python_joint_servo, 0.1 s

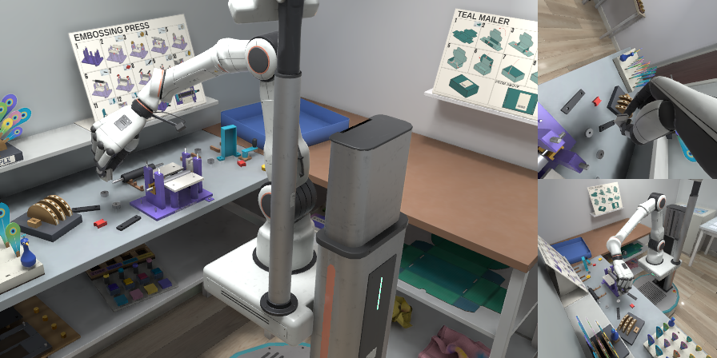R joints -4 3 114 37 61 -151, 579 185 146, 46 8 -88, -16 99 1, 1, tips 18 54 175, 23 89 176, 9 64 89, -14 61 80, -31 59 72. Torso joints 401. Base. Camera -752 971 889, 60 -66 -46, -73 -68 2
arm.servo_j([-0.076, 0.058, 1.995, 0.647, 1.072, -2.643])
arm.gripper.move(0.001)
arm.move_thumb(0.018, 0.054, 0.175)
arm.move_index(0.023, 0.089, 0.176)
arm.move_middle(0.009, 0.064, 0.089)
arm.move_ring(-0.014, 0.061, 0.080)
arm.move_little(-0.031, 0.059, 0.072)
torso.move(0.401)
base.move(0.000, 0.000, 0.000)

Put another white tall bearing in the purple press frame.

arm.servo_j([-0.048, -0.078, 2.036, 0.565, 1.134, -2.551])
arm.gripper.move(0.000)
arm.move_thumb(0.019, 0.066, 0.171)
arm.move_index(0.024, 0.077, 0.173)
arm.move_ring(-0.014, 0.061, 0.079)
arm.move_little(-0.031, 0.059, 0.073)
